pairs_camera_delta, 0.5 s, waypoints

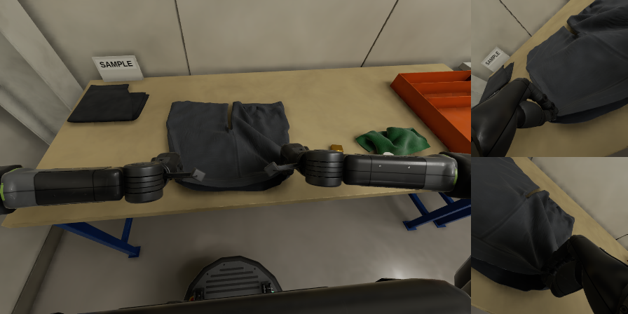R 154 37 614, -1 53 85, -9 -85 52, 0, tips 15 35 122, 21 46 124, 3 43 124, -13 47 121, -28 49 109. L -176 62 596, -1 53 85, 10 84 -53, 0, tips 14 -44 125, 22 -50 125, 9 -53 127, -13 -47 121, -27 -49 109. Base. Head -5 52. Camera 585, 0 -59 -81

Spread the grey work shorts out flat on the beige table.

R: position x=+3 y=+46 z=+4 rotation rx=-4.5 ry=+0.4 rz=-0.3 thumb thumb_x=+4 thumb_y=+27 thumb_z=-12 index index_x=-2 index_y=-18 index_z=-10 middle middle_x=+2 middle_y=-5 middle_z=-4 ring ring_x=+0 ring_y=+1 ring_z=+0 little little_x=+0 little_y=+1 little_z=+0 | L: position x=+3 y=+46 z=+4 rotation rx=-4.2 ry=-0.1 rz=-0.1 grip=+1 thumb thumb_x=+6 thumb_y=-39 thumb_z=-20 index index_x=-4 index_y=+22 index_z=-11 middle middle_x=-4 middle_y=+14 middle_z=-8 ring ring_x=+0 ring_y=+0 ring_z=+0 little little_x=+0 little_y=+0 little_z=+0 | base forward=+0 left=+0 turn_left=+0.0 | head pan=+0.9 tilt=-0.8
